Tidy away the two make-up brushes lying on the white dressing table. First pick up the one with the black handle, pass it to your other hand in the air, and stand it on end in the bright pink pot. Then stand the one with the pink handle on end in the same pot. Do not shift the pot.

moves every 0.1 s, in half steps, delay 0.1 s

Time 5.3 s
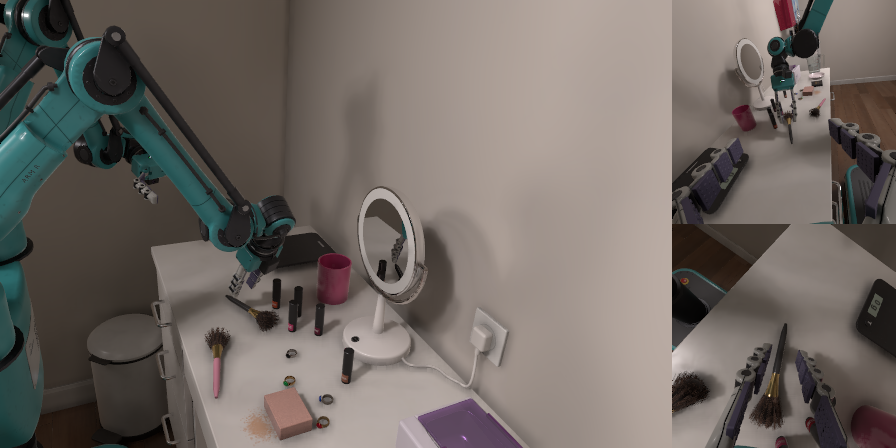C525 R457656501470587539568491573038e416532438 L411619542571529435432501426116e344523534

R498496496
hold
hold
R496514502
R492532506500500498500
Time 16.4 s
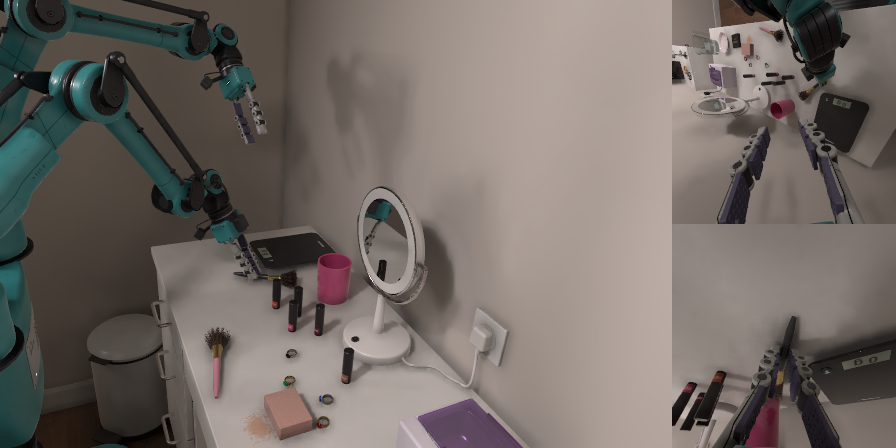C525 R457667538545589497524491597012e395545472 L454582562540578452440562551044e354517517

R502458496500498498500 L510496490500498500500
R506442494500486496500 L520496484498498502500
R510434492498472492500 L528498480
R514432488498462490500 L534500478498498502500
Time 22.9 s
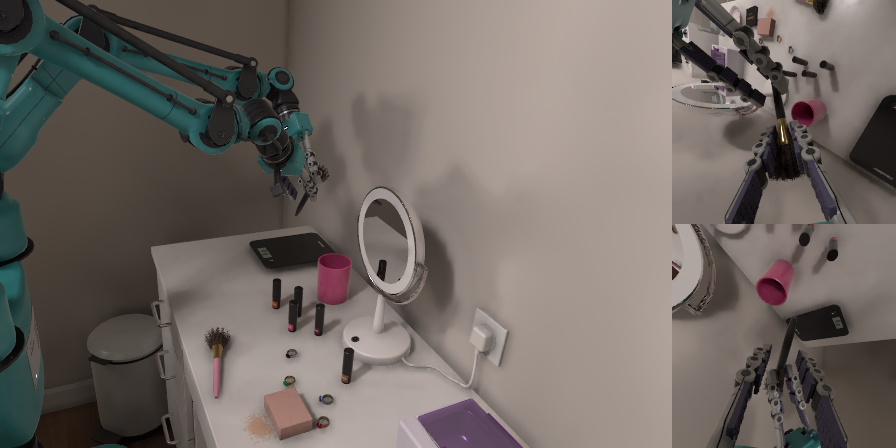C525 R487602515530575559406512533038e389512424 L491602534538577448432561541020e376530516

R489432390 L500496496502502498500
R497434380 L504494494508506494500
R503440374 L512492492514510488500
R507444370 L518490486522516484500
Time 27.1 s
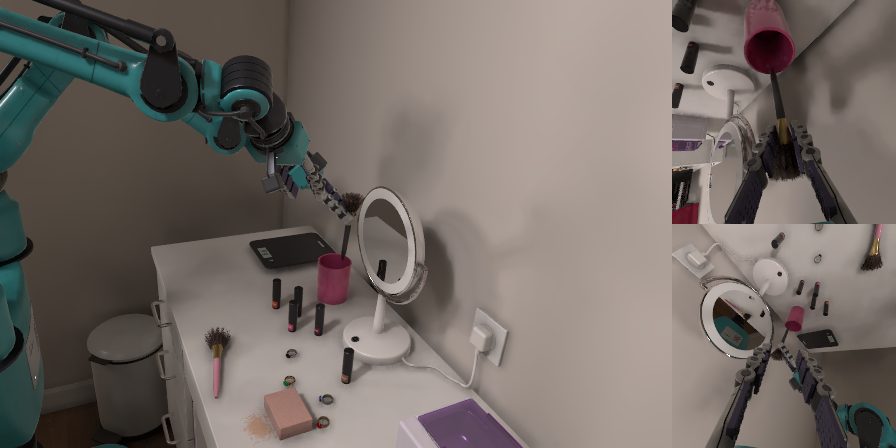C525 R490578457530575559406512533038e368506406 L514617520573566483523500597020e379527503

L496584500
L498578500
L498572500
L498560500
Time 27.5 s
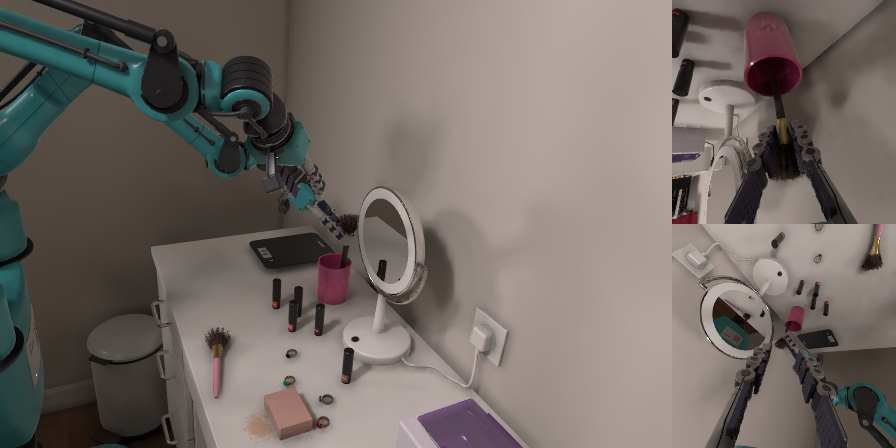C525 R490578457530575559406512533038e368506406 L514630520573566483523500597020e385533505

L496548500
L496532500
L496522500500500502522
hold
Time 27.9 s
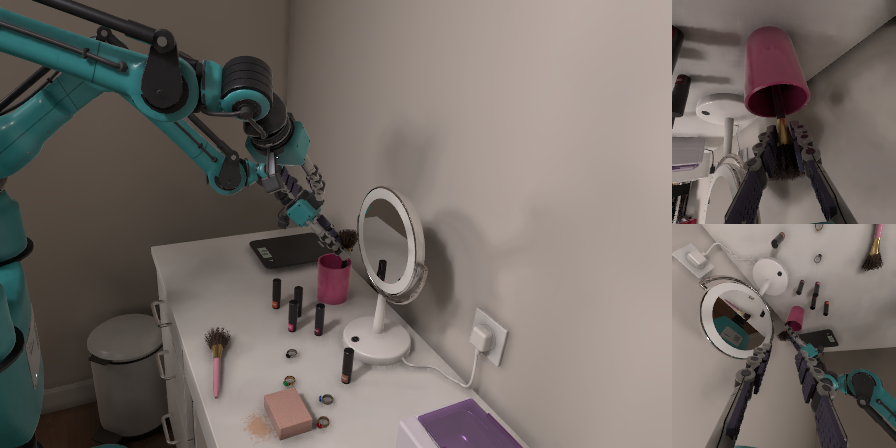C525 R490578457530575559406512533038e368506406 L514640520573566483523500597020e389538507

hold
hold
hold
hold
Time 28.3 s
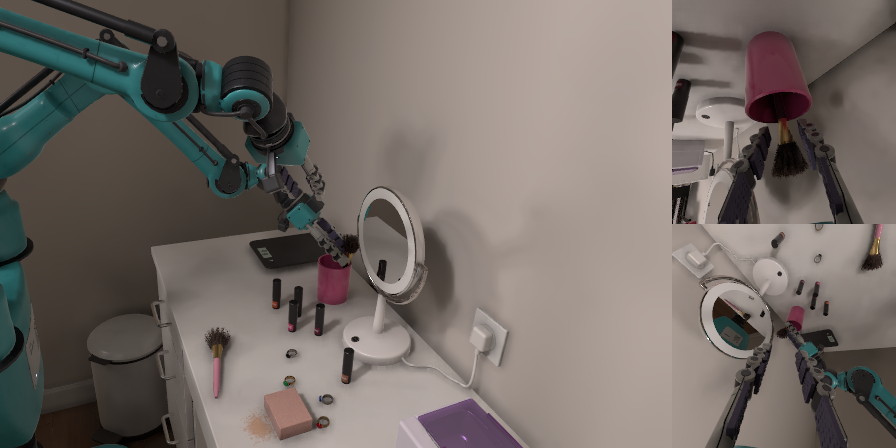C525 R490578457530575559406512533038e368506406 L513641520573567483523500597042e389539507

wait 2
L484484502
L466470502
L434452496
L408440485502504500500
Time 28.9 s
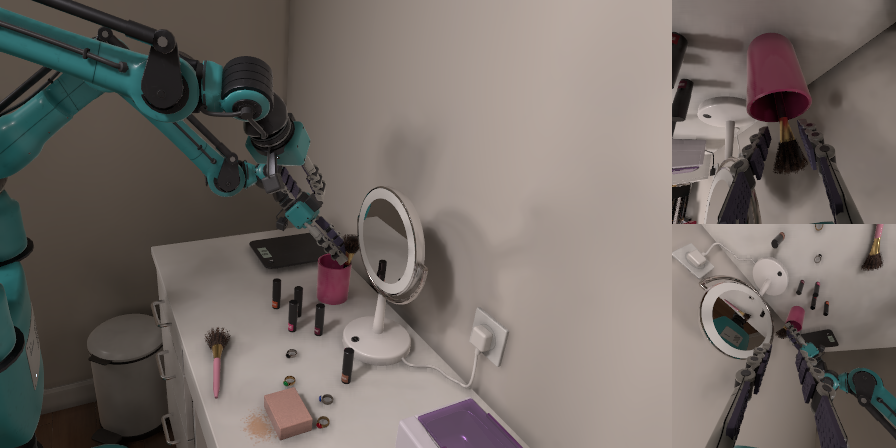C525 R491578457530575559406512533038e368506406 L512640520572567483523500597042e388537507

L392440471504518502500
L388446455506532504496
L390460441508542504500
L391472427510548506500
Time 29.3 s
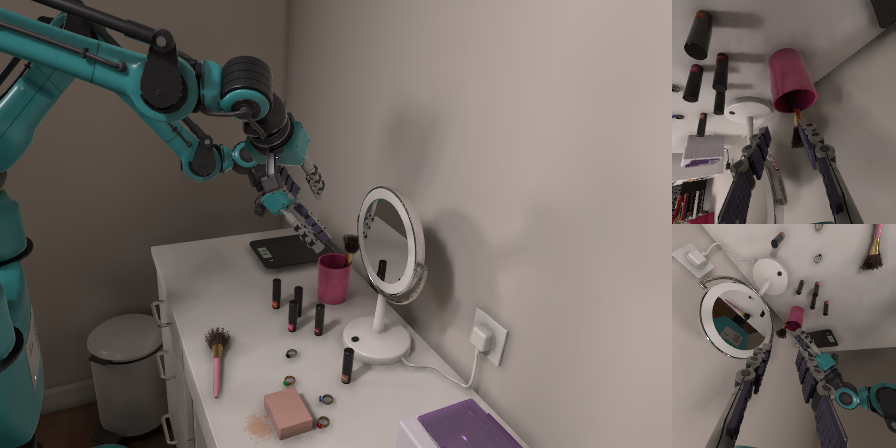C525 R490578457530575559406512533038e368506406 L496631517570568479530498595042e377526504

L391482415510550506500
L391492407510550506500
L395502399508550506500
L399514395508550506500
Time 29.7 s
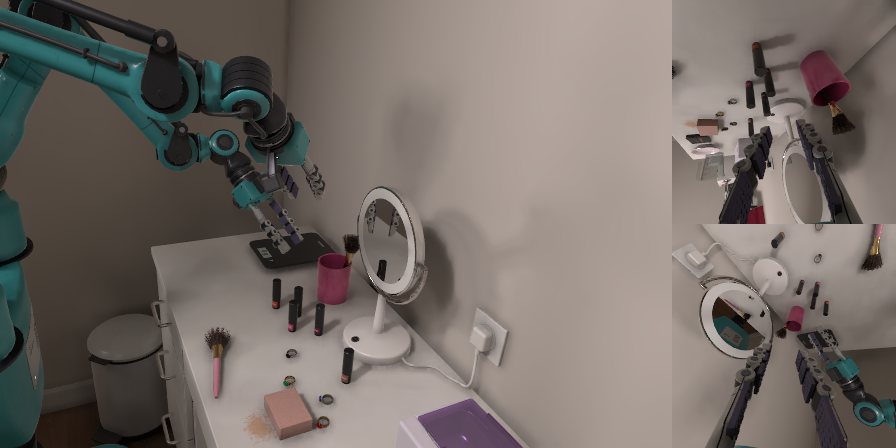C525 R490578457530575559406512533038e368506406 L479628504561571466554494584038e367519501

L405524393510550508500
L409534393510550508500
L417544393510552508500
L425554397510552508500
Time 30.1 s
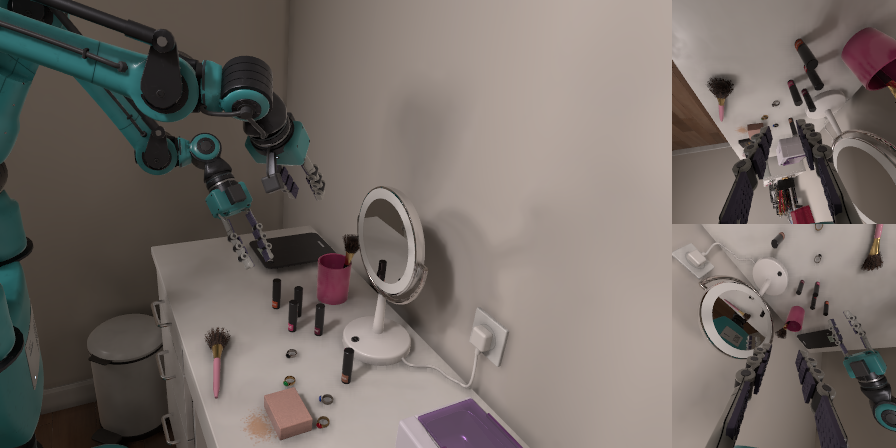C525 R490578457530575559406512533038e368506406 L463631488548576455574492567038e363516497

L435566404510550508500
L445574412510550508500
L459582422510550506500
L471586434508548506500
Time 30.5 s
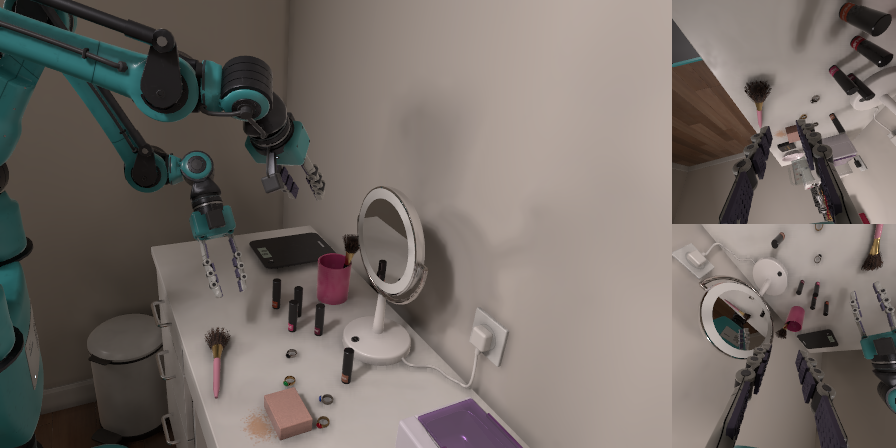C525 R490578457530575559406512533038e368506406 L452642472532580449590492543038e369518494

L482576452506538506500
L490558470506528506500
L494534484504518504500
hold
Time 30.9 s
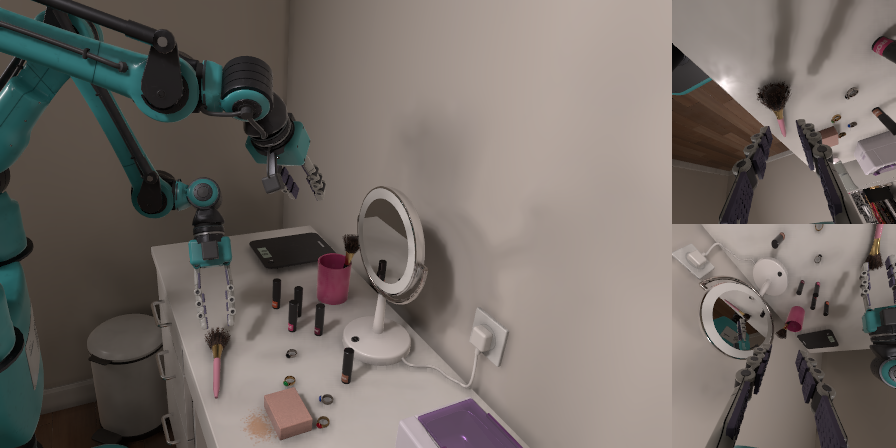C525 R491578457530575559406512533038e368506406 L449654463518583447597494522038e380526491

hold
hold
hold
L500514496500502500500
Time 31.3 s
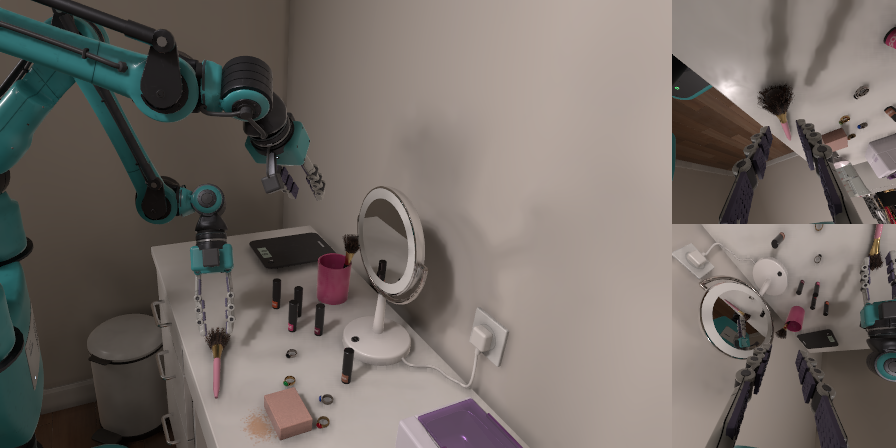C525 R490578457530575559406512533038e368506406 L449657462514584447598494518038e382528491

L502532490
L504546486500504498500
L506550484
L504542486
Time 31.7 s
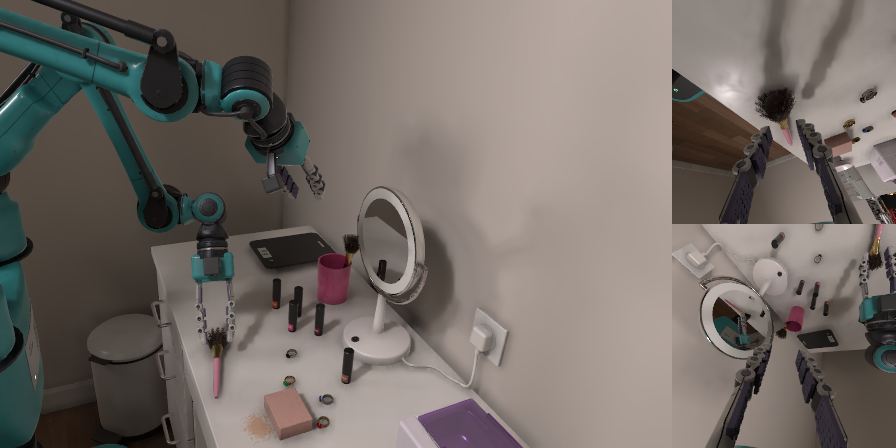C525 R490578457530575559406512533038e368506406 L449662461514583447598494516038e385531491

L502530490
L498516496
hold
L498500500
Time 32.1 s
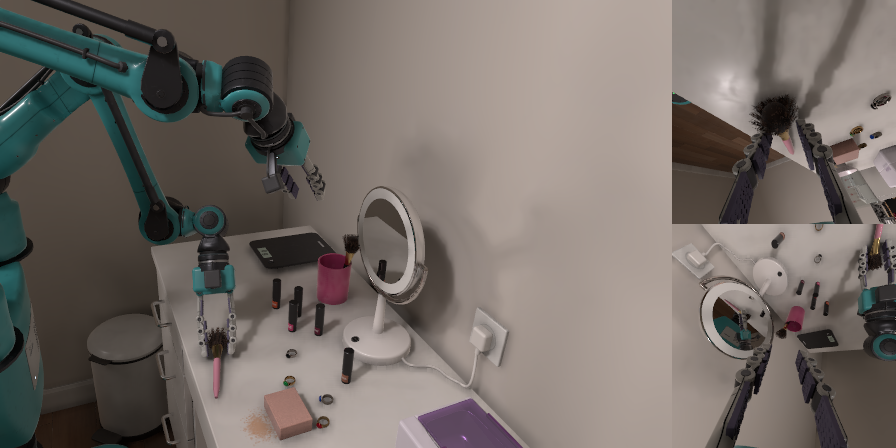C525 R490578457530575559406512533038e368506406 L450667459514583447599494516038e390536490

L498498500500500500462
hold
hold
hold
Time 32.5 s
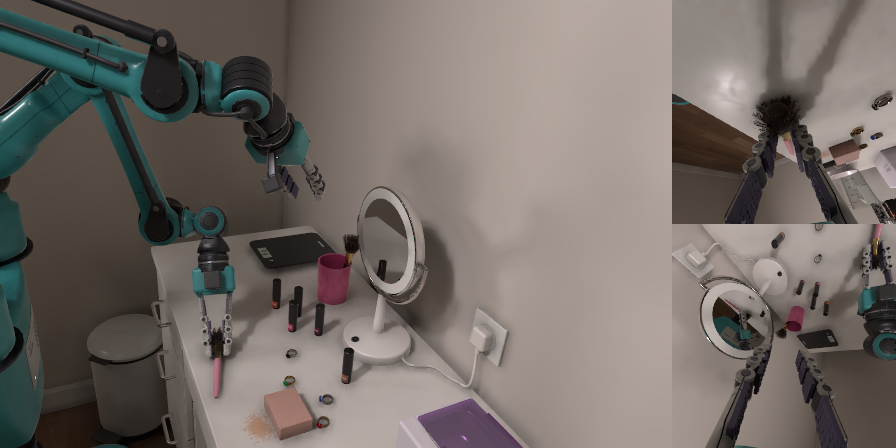C525 R490578457530575559406512533038e368506406 L450668459514583447599494516020e390536490

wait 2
L500478502
L502456504502500500500
L508428508510506496500
L514412514522512492500
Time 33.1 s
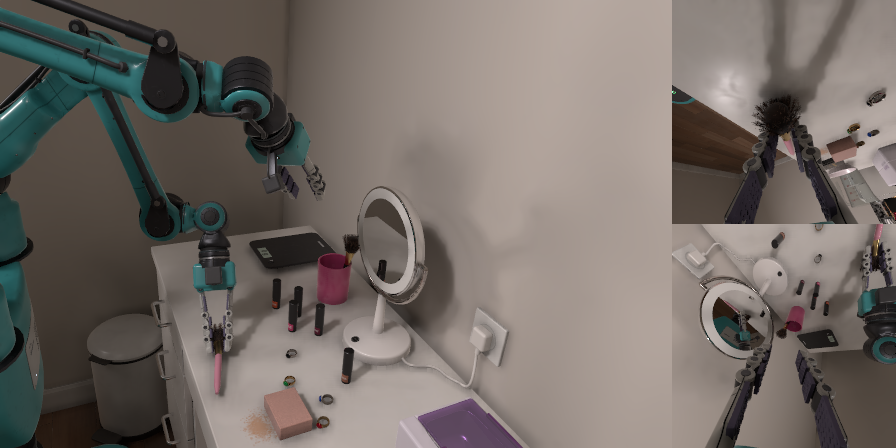C525 R491578457530575559406512533038e368506406 L450664459514584447599494516020e389534490

L522404522530516486500
L530404528536520484500
L538408534540522482500
L544412540540522482500
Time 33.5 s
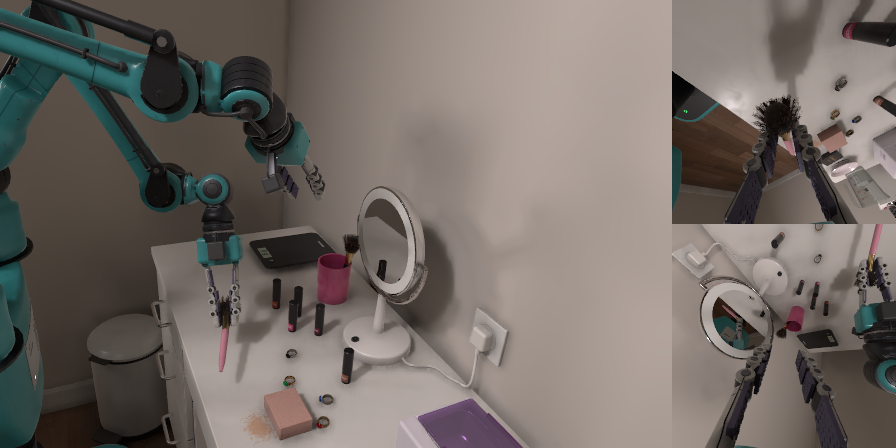C525 R490578457530575559406512533038e368506406 L454649463515591460599486504020e377524487

L552416544542522482500
L556420550542522482500
L562424554542522480500
L564428558542522480500
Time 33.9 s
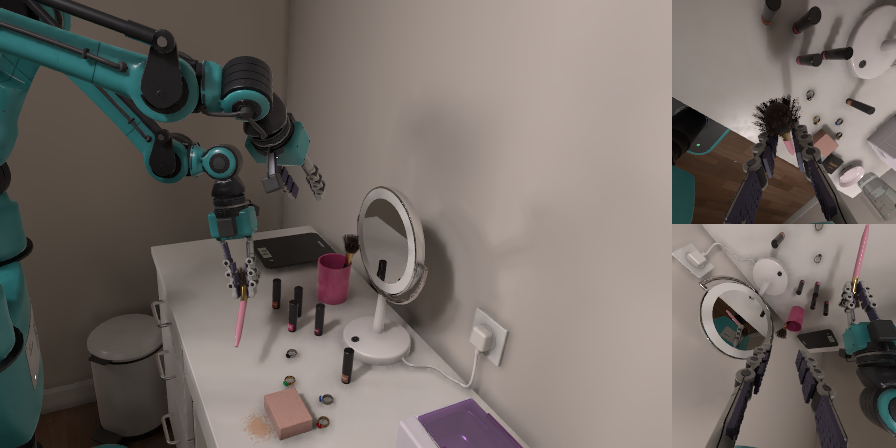C525 R490578457530575559406512533038e368506406 L463636470519596480597478488020e368518485

L568432563542522480500
L568436565542522482500
L570442567542522482500
L569446569542522482500
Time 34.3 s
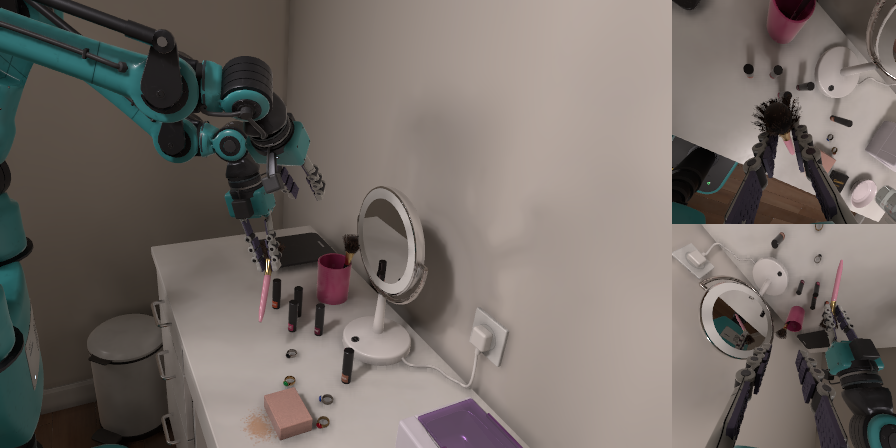C525 R490578457530575559406512533038e368506406 L474626480527596499592474470020e365516484

L569450571542522482500
L567454571542524482500
L565458570542524482500
L561462570542524480500
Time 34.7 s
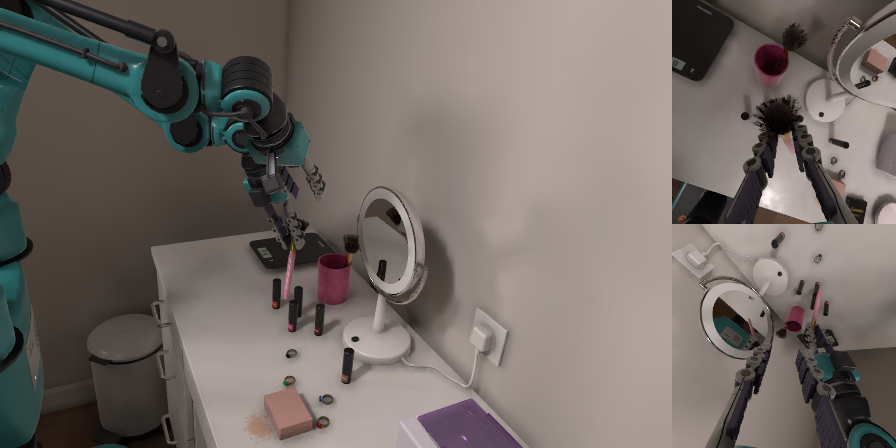C525 R490578457530575559406512533038e368506406 L485618491537592516584474453020e366517484

L555468568542522480500
L551472568542522482500
L546478566544522482500
L540482564544522482500
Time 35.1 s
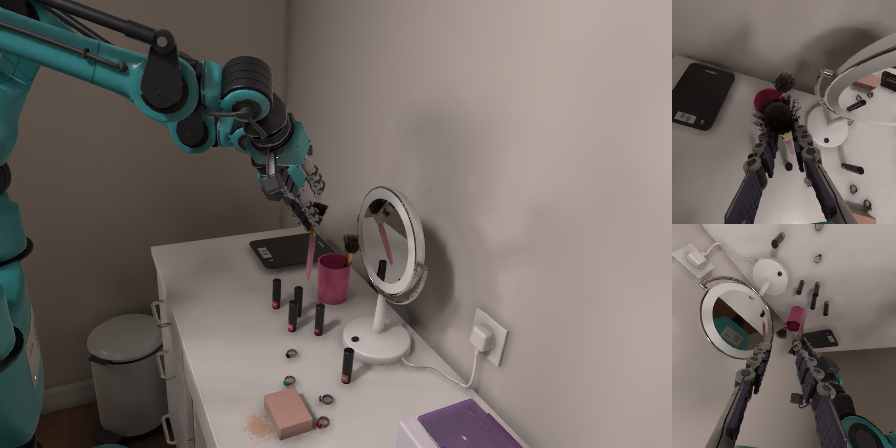C525 R490578457530575559406512533038e368506406 L495613501548582531575479437020e368518485

L530486560544522482500
L522490556542522482500
L514496550540522482500
L506500544538522484500
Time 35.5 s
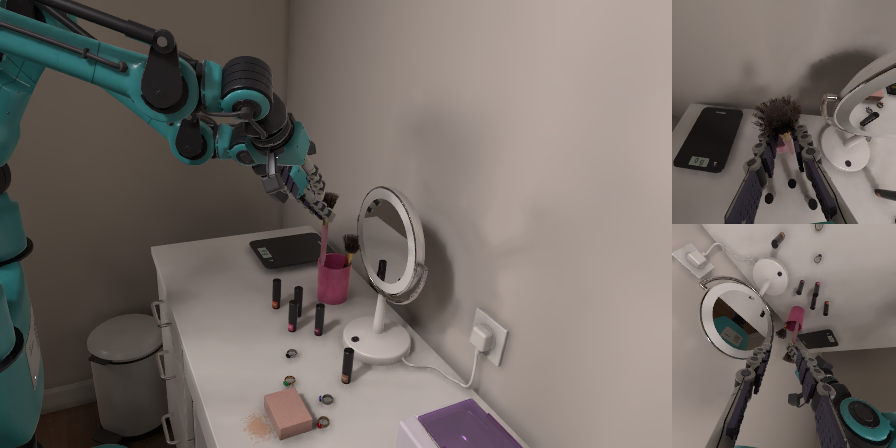C525 R490578457530575559406512533038e368506406 L500612511560568542565489425020e370519485

L498502534532518486500
L492500524524512490500
L492498514514506494500
hold
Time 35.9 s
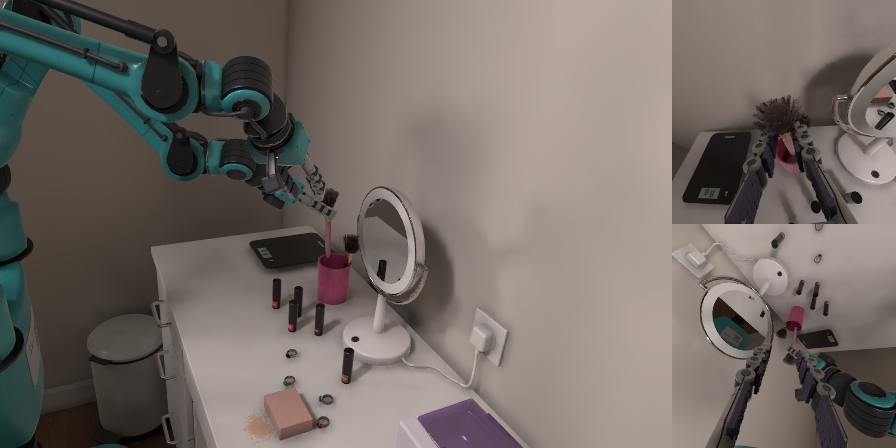C525 R490578457530575559406512533038e368506406 L500612516569556546557498418020e371520486

hold
hold
hold
L498514500
L498532500502502498500
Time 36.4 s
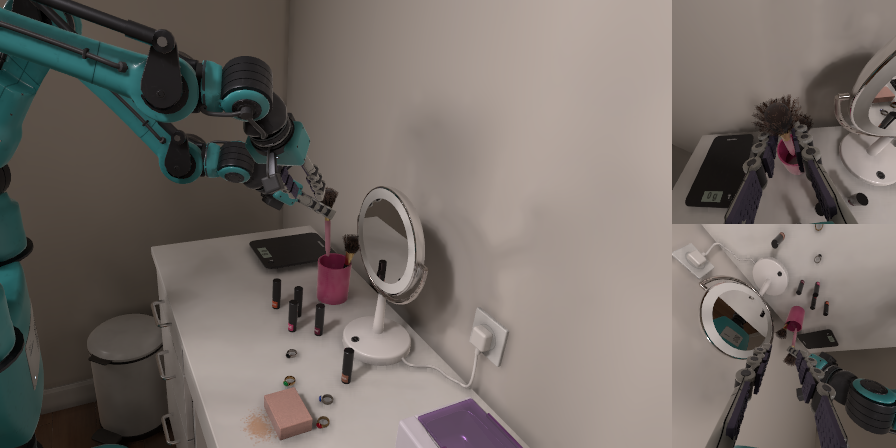C525 R490578457530575559406512533038e368506406 L500612517569554547556499417020e372520486

L498556500
L496572500
L496582500
L496584500
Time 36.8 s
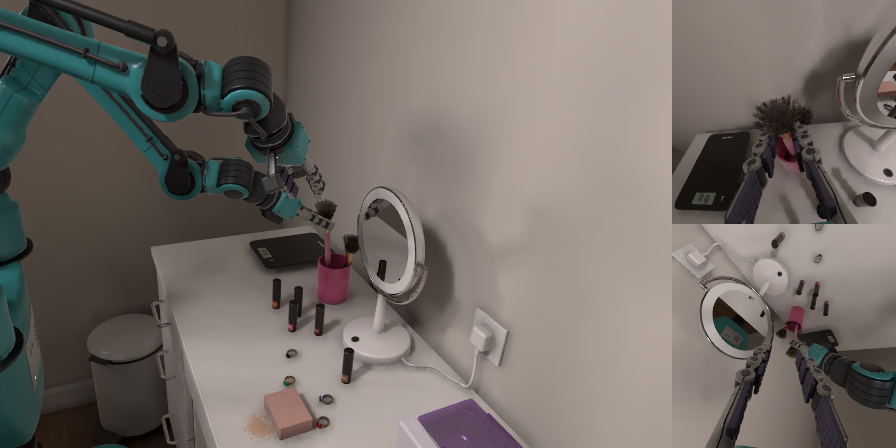C525 R490578457530575559406512533038e368506406 L500622517571553547556500417020e377523486

L496580500
L496572500
L496560500
L496548500
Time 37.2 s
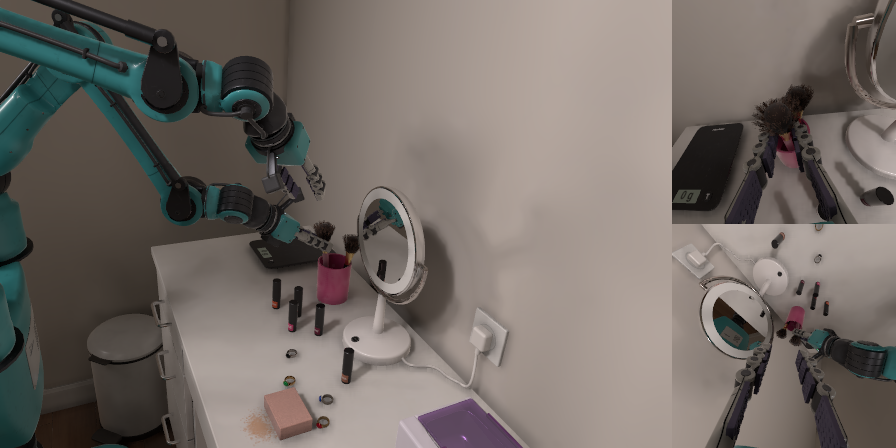C525 R491578457530575559406512533038e368506406 L500635517571553547556500417020e385531486

L496534500
L498522500500500500521
hold
L498504502
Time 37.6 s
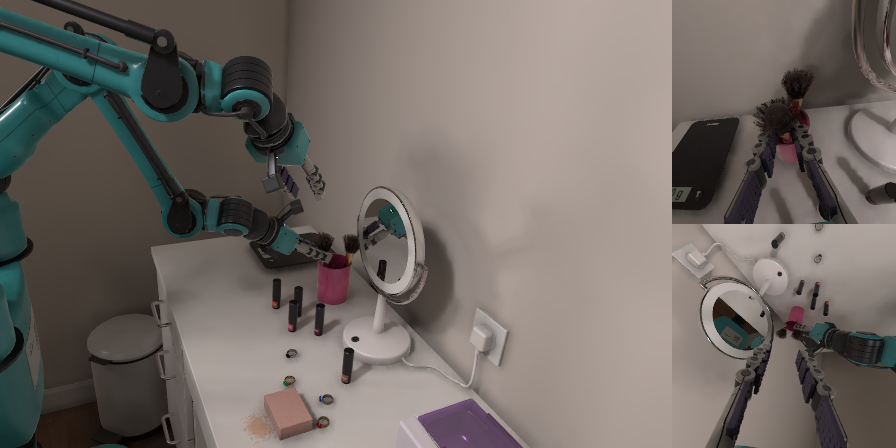C525 R490578457530575559406512533038e368506406 L500641516570553547556500417028e389535486

hold
hold
hold
L486486494
L472474488
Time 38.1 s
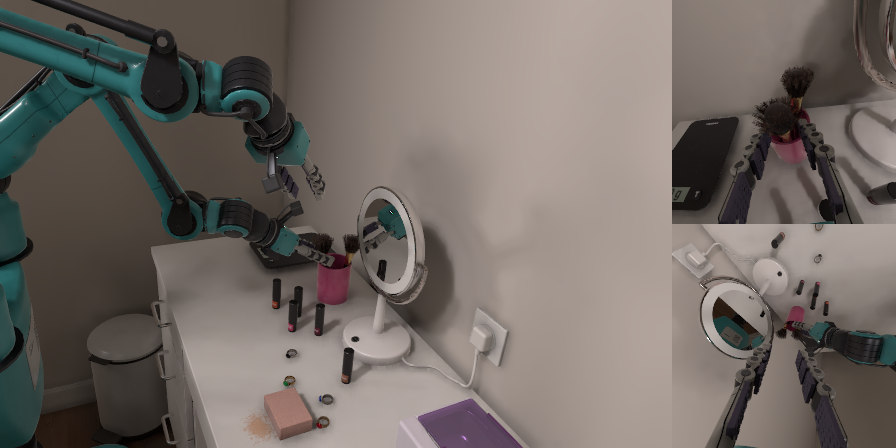C525 R490578457530575559406512533038e368506406 L500642517570553547556500417041e390536486

L450450484
L434432485500500500513
L424416493
L422408503500500500526
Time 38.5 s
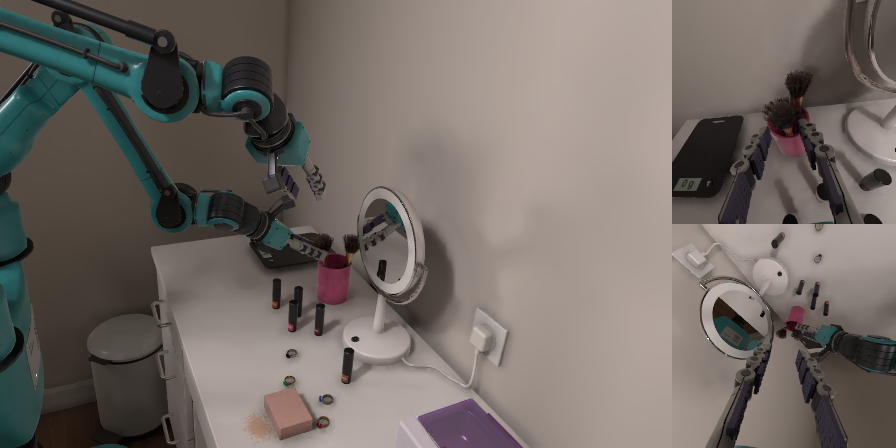C525 R491578457530575559406512533038e368506406 L494636514570553547556500417041e384530485

L424406515
L428404525500500498523
L432406531
L436410536
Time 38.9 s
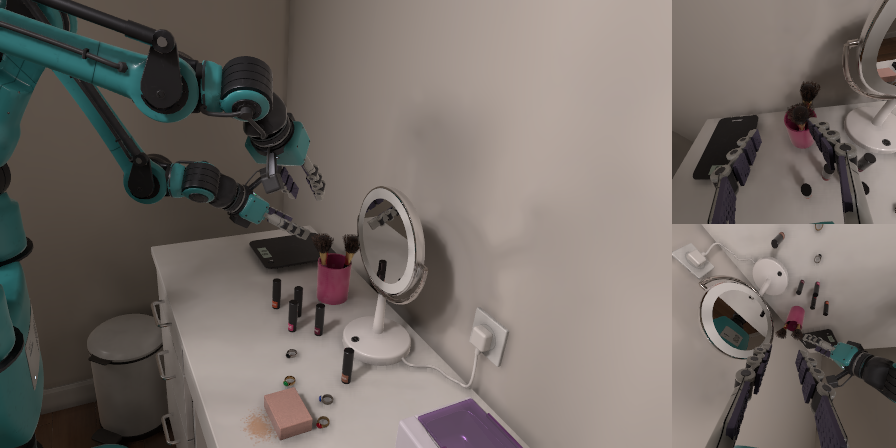C525 R490578457530575559406512533038e368506406 L482621516570554547555500417078e368518486

L448424532
L462442524
L478464516
L488482508
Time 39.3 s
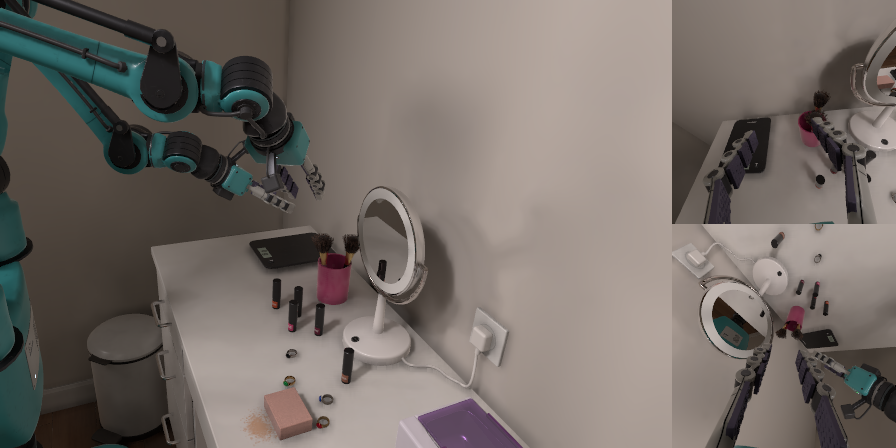C525 R490578457530575559406512533038e368506406 L473609521571554546555499417080e352510487

hold
hold
hold
hold
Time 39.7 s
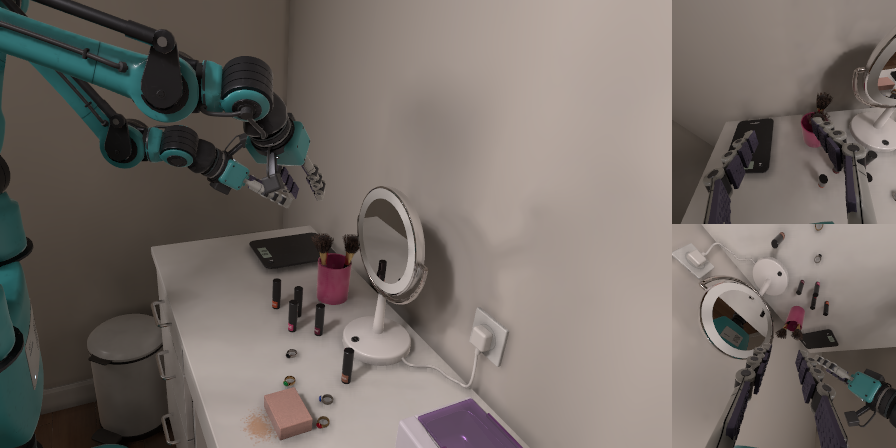C525 R491578457530575559406512533038e368506406 L472607522571553547555499417080e349510487

L498496500
hold
hold
hold
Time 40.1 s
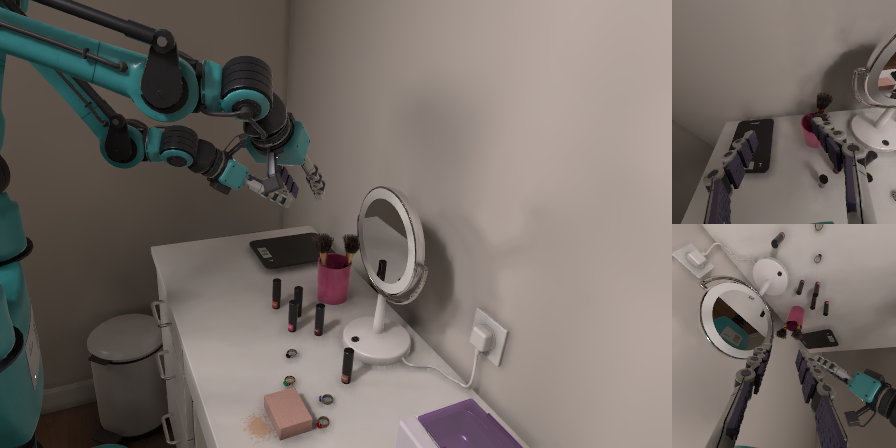C525 R490578457530575559406512533038e368506406 L472607522571553547556500417080e349510487

hold
hold
hold
hold
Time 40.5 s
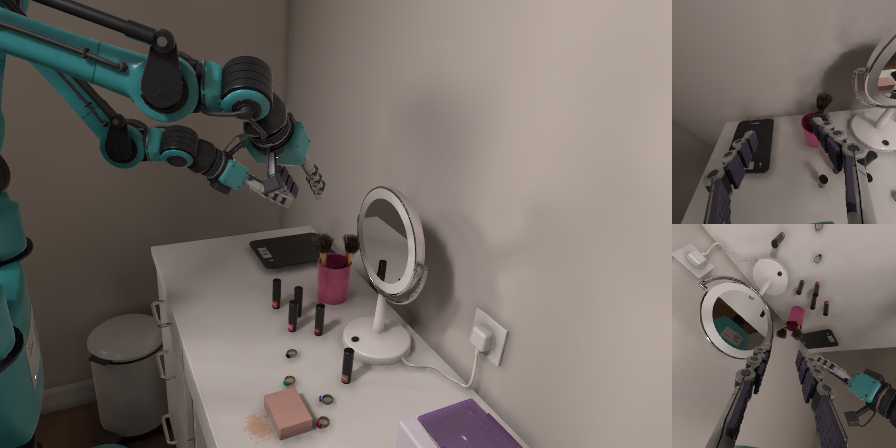C525 R490578457530575559406512533038e368506406 L472607522571553547556500417080e349510487

done
